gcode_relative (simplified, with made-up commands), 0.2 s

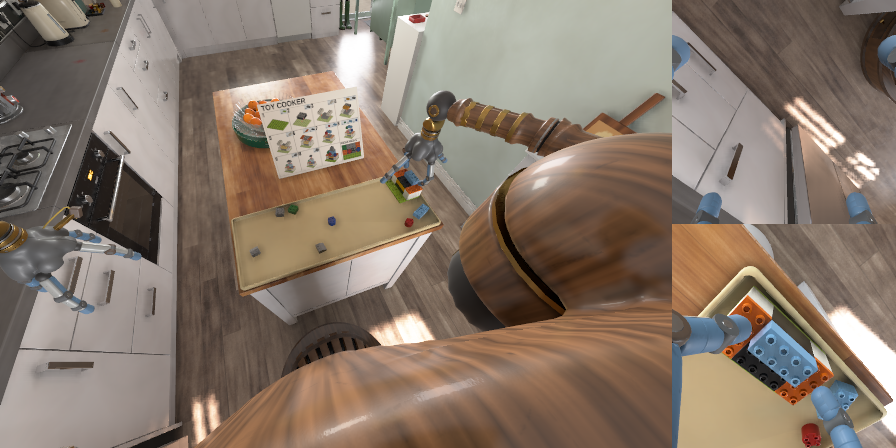R 565 -593 94, 0 0 -100, -100 4 0, 83, tips 0 -51 178, 145 0 158, 0 51 179, -145 0 159. L 579 502 163, 0 0 -100, 0 -100 0, 195, tips 0 110 179, 110 0 179, 0 -110 179, -110 0 179. Camera 98 -29 765, 48 -22 -85, -42 -91 0

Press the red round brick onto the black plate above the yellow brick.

T1 G91 G1 X-10.5 Y6.4 Z21.0 A0.0 B0.0 C-3.5 S78.3
T1 M100 (thumb) 0.0 1.7 -0.8
T1 M100 (index) 0.1 0.0 0.2
T1 M100 (middle) 0.0 -2.3 0.6
T1 M100 (ring) -0.2 0.0 -0.4
T2 G91 G1 X0.0 Y-0.3 Z0.1
